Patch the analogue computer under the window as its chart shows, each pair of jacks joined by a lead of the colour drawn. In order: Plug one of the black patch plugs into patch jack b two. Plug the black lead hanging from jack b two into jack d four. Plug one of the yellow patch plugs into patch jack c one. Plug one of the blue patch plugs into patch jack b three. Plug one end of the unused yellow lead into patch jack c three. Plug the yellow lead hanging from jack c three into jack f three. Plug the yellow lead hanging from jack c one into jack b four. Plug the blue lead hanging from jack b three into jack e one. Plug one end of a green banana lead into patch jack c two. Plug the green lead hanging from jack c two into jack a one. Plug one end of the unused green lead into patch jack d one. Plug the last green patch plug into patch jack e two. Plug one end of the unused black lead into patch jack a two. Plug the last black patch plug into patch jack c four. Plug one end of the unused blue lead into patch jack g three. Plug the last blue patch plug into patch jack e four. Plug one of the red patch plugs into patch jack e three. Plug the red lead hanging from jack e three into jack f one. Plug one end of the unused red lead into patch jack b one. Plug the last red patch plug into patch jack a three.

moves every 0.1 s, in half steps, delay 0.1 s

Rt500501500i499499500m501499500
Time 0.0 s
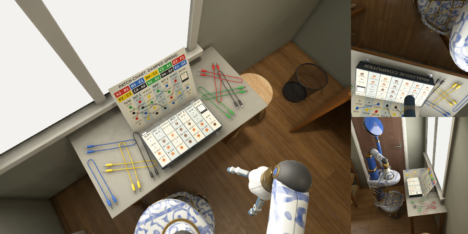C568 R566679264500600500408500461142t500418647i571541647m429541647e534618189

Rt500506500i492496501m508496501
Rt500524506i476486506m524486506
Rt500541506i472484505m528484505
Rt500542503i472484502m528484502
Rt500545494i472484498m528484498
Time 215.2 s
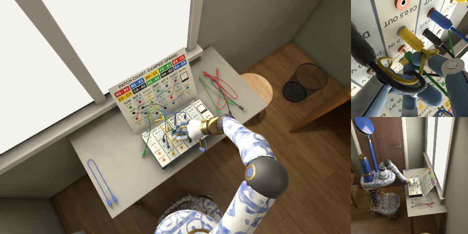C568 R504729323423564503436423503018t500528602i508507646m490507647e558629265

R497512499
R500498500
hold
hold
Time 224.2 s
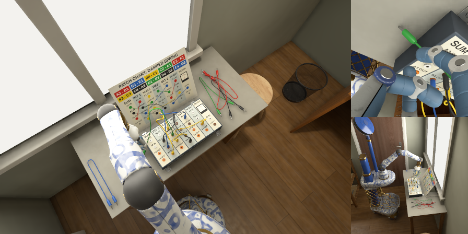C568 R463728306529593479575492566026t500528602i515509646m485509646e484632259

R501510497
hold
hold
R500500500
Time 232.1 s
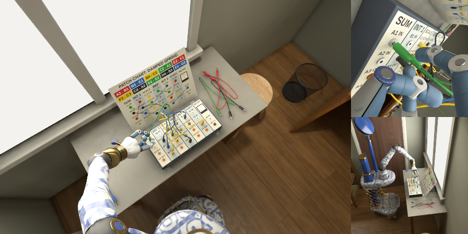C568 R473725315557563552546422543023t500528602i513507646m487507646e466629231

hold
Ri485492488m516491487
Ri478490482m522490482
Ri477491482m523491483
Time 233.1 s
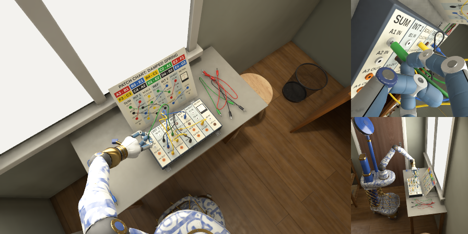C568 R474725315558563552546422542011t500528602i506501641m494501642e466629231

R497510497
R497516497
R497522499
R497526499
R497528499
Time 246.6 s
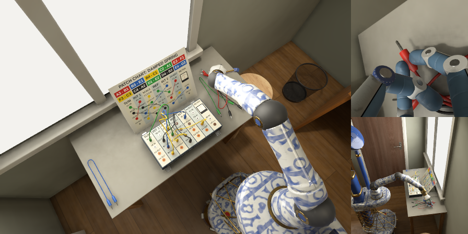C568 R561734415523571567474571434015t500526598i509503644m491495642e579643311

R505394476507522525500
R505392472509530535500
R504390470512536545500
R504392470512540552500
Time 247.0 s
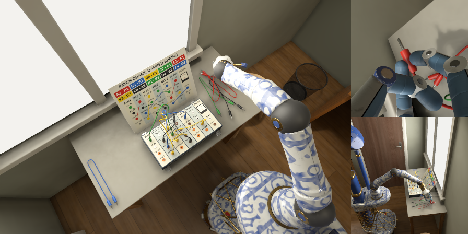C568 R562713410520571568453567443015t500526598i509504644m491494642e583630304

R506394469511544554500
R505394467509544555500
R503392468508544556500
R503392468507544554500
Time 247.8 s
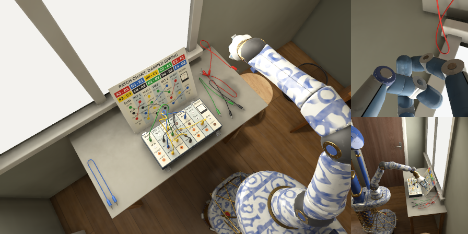C568 R564663394503572569400499506012t500528602i501504640m504490634e600606277

R508462479501518522500
hold
hold
hold
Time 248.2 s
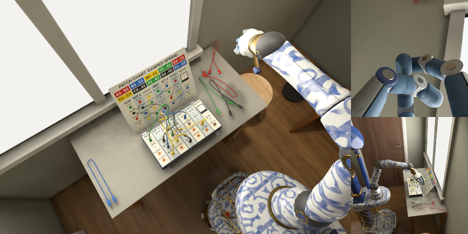C568 R566656390501572570403484518013t500528602i500504639m506490632e601604274

R500500500500500500500
R500500500
hold
hold
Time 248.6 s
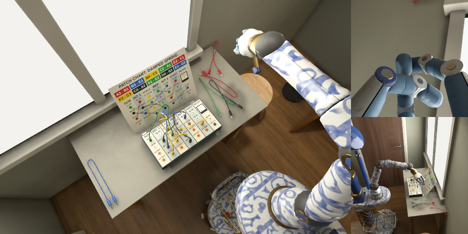C568 R566656390501572570403484518013t500528602i500504639m506489632e601604274

hold
hold
hold
hold
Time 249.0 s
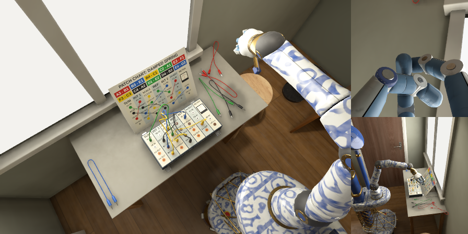C568 R566656390501572570403484518013t500528602i500504639m506489632e601604274

hold
Ri498496499m500506501
Ri515505507m483517514
Ri515505507m482517514
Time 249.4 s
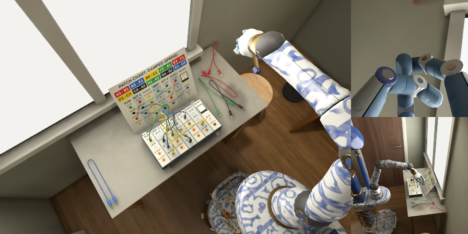C568 R566656390501572570403484518012t500528602i501504640m506491632e601604274

Rm481516512
hold
hold
Rm498501501
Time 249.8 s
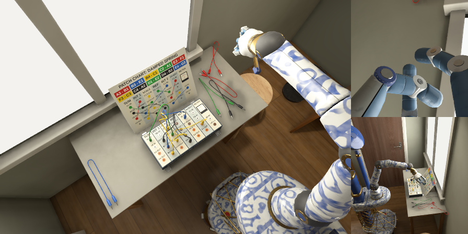C568 R566656390501572570403484518023t500528602i514508646m487508646e601604274

hold
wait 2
B502497500
B507487500
B513474500
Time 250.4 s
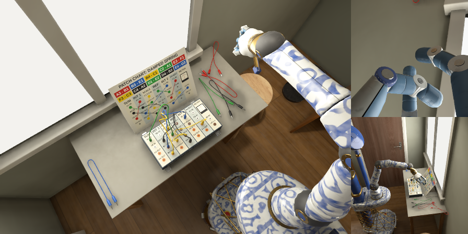C568 R566655392501572570403484518025t500528602i515509646m485509647e602604276

B519462500
B524453500
B526450500
B525451501
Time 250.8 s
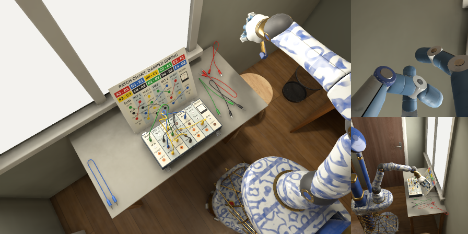C568 R577656412501572570403484518025t500528602i515509646m485509647e613604295

B522456501
B518464500
B513476500
B506490500
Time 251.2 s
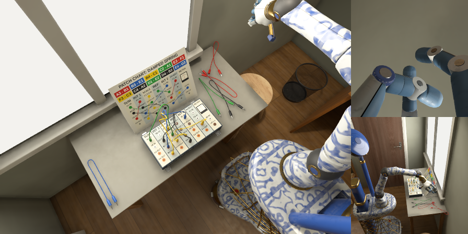C568 R585656427501572569403484518025t500528602i515509646m485509647e620604309

hold
hold
hold
hold
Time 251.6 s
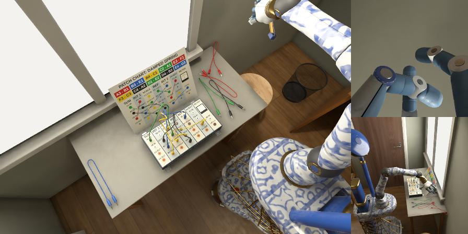C568 R585655427501572570403484518025t500528602i515509646m485509647e621604311

hold
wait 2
R496494491493504503500
R489494481483510506500
R478526462470518507500
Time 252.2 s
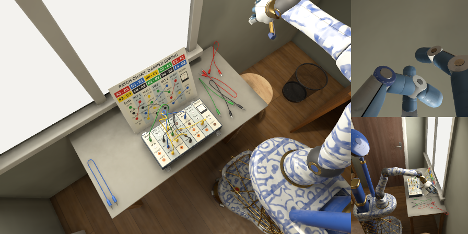C568 R585655426501575567404483520025t500528602i515509646m485509647e620605312

R466566443458528510500
R458590431449534510500
R456600426446538507500
R457604425446540502500
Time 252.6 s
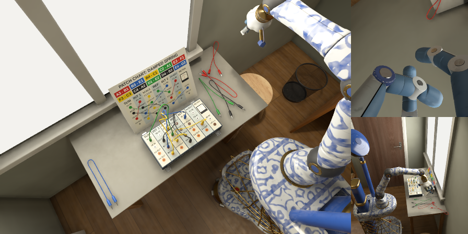C568 R579667415506590543410486542025t500528602i515509646m485509647e616608317

R457606423447542500500
R456606426447542495500
R456608426446542492500
R456608426448542486500
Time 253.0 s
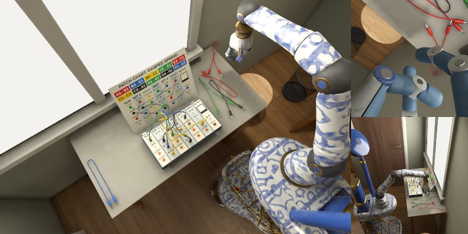C568 R568694394515599497431513571025t500528602i515509646m485509647e603622332

R457608425449542484500
R457608425451540478500
R458608427454536477500
R465606437465526481500
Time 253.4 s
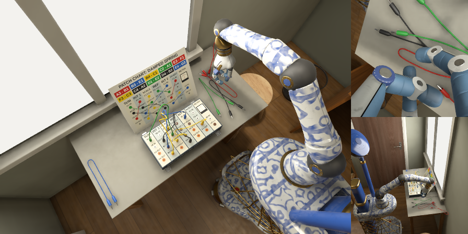C568 R560714379521589460455545577025t500528602i515509646m485509647e594637341

R475596450476518486500
R490574463488510492500
R502548475
R505522487
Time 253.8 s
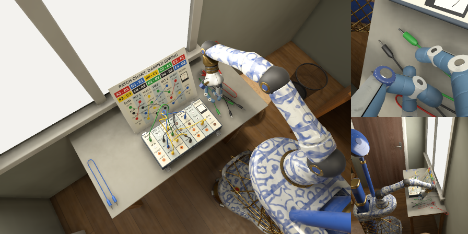C568 R555735366524576440473564571025t500528602i515509646m485509647e587653347

R503506497
hold
hold
R506502489
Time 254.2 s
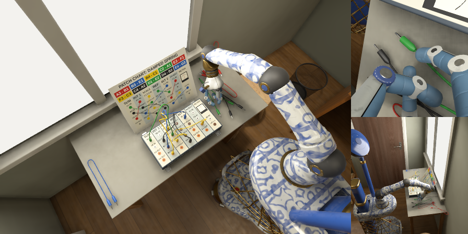C568 R555737365524577440473564572025t500528602i515509646m485509647e587653346

R509506476498498501500
R510506469498496501500
R508510470500496500500
R506520480500496500500
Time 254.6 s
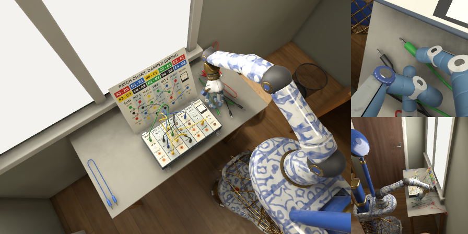C568 R557738361524576440471565571025t500528602i515509646m485509647e588649345

R503528488
R502530495500498500500
R501526497
R502518499
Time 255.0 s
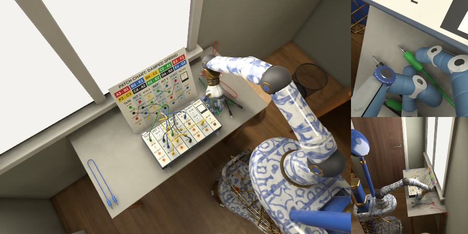C568 R558744358526576441470565570024t500528602i514507646m486507646e587650345

R501514497i502507503m498508503
Ri503514505m496515505
Ri505521506m494522506
Ri489507501m510508501
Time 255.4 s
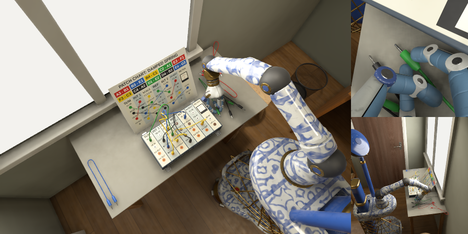C568 R558745358525577441470564570021t500528602i513503645m487503645e587651345

Ri476497489m525498488
hold
hold
Ri479501490m521502489
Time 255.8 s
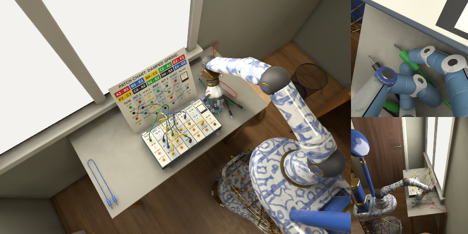C568 R558745358526577441470564570016t500528602i510501644m490501644e587651345

Rm521502490
R501506497500500500500
hold
hold
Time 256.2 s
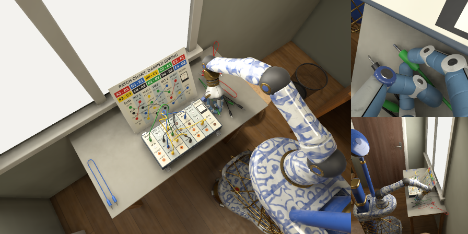C568 R558745358525577441470564570016t500528602i510500644m490500644e587651345

hold
hold
hold
R501486497
R501462497501500502500
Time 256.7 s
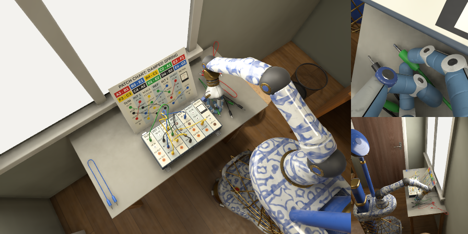C568 R558745358525577441470564570016t500528602i510501644m490501644e587650345

R501430497505498506500
R501402497509496516500
R503384497518490531500m521498489
R505378496529486546500
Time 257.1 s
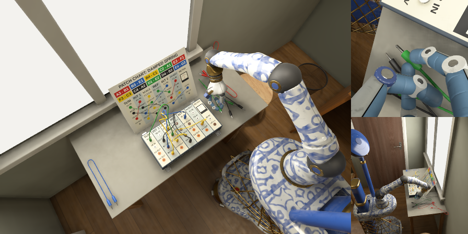C568 R558731357521580445465559572016t500528602i510503645m491504645e591638340

R504376494537482553500
R496380491542480554500i479498488m521498488
R472390477546478554500
R447410460550478552500
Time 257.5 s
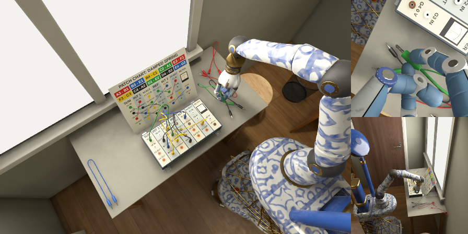C568 R557705357493595470439520577016t500528602i510503645m490504645e611611320

R422446448551478550500
R405478440552478547500
R399496436555480545500
R401506435556482543500
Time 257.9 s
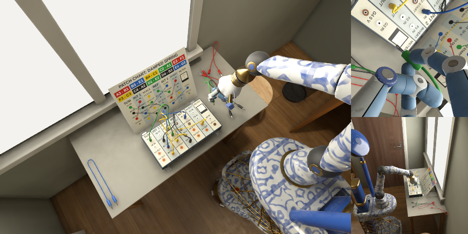C568 R540692347459591502429466562016t500528602i510503645m490504645e623600298

R422516449543488533500
R444526464530492522500
R450530468525494517500
R451542469522494514500e445512505
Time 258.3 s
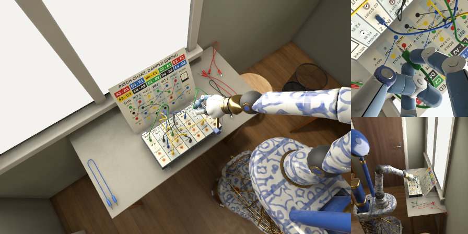C568 R522695336436572526437431536016t500528602i510503645m490504645e620600293

R462576484516496510500
R470604501510498507500
R462602513
R454584519
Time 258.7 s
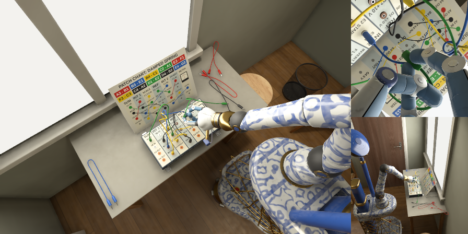C568 R515709333430564532441423527016t500528602i510503645m490504645e607605299

R460558518
R472538515
R485518507
hold
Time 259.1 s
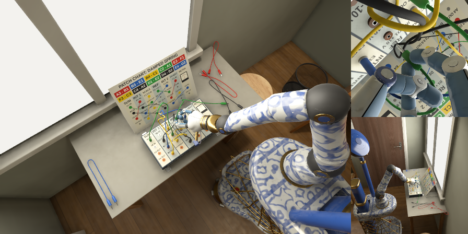C568 R506723337430564532442423526016t500528602i510503645m490504645e592614307

hold
hold
hold
hold
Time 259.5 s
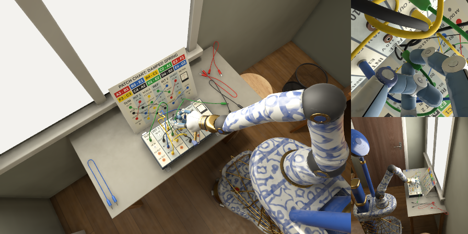C568 R506723337430564532442423526016t500528602i510503645m490504645e592614307

hold
hold
R506506495
R510510489
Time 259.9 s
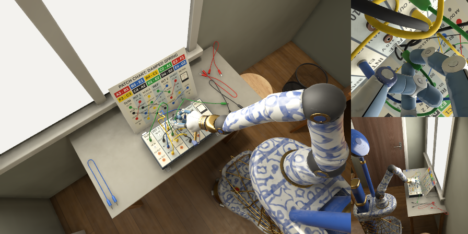C568 R506723337430564532442423526016t500528602i510503645m490504645e592614307

R507508492
hold
hold
hold
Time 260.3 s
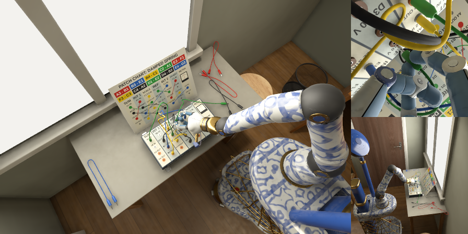C568 R507724336430564532442423526016t500528602i510503645m490504645e592614307

hold
hold
R501500497
R501506497
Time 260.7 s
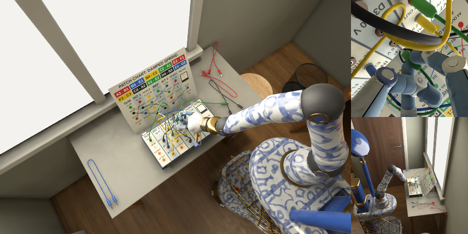C568 R507725335430564532442423526016t500528602i510503645m490504645e592614307

R500510500
R501510502
R501510502
R501510502
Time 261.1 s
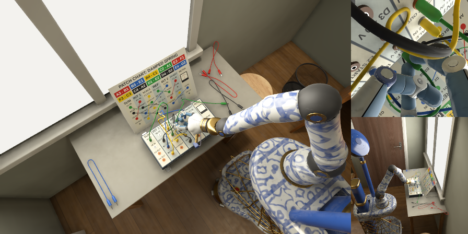C568 R507726335430564532442423527016t500528602i510503645m490504645e591615308

R500510500
R500512500
R500512500
R498510501
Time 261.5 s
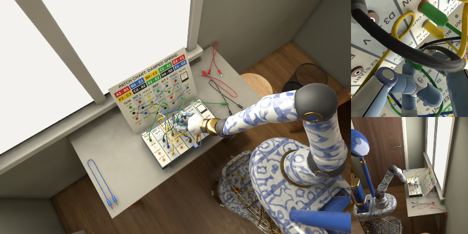C568 R507728335430564532442423526017t500528602i510504645m491505645e590616308

R500508500
hold
hold
hold
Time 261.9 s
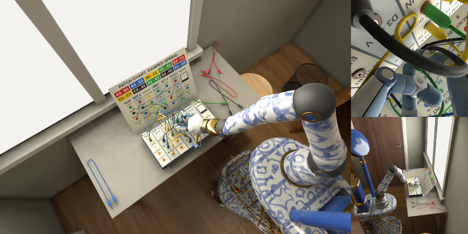C568 R508729335430564532442423526017t500528602i510505645m491505645e589617309

hold
hold
hold
hold
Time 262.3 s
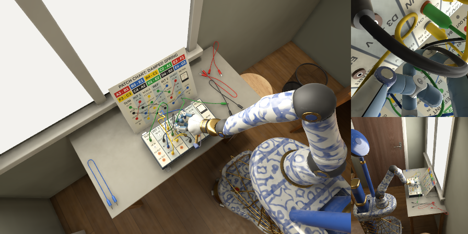C568 R508729335430564532442423526017t500528602i510505645m491505645e589617309

hold
hold
hold
hold
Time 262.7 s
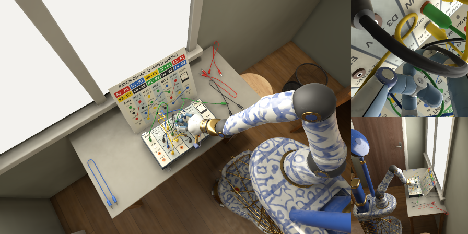C568 R508729335430564532442423526017t500528602i510505645m491505645e589617309

hold
hold
hold
hold
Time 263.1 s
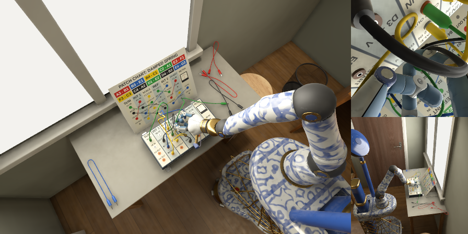C568 R508729335430564532442423526017t500528602i510505645m491505645e589617309

hold
hold
hold
hold
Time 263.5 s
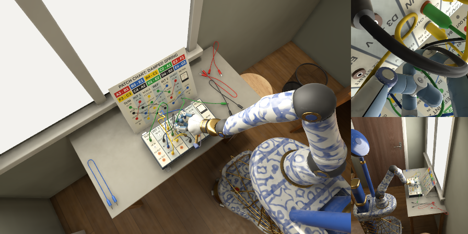C568 R508729335430564532442423526017t500528602i510505645m491505645e589617309

Ri503503499m498503498
Ri510506499m489506498
Ri512507499m489506498
Ri511505500m487506498
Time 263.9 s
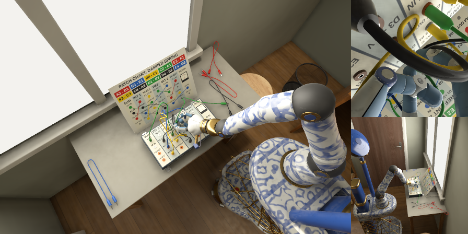C568 R508730335430564532442423526025t500528602i515509644m486508643e589617309

Ri501500501m496502502
Ri496497502m502499504
Ri494497502m506497504
hold
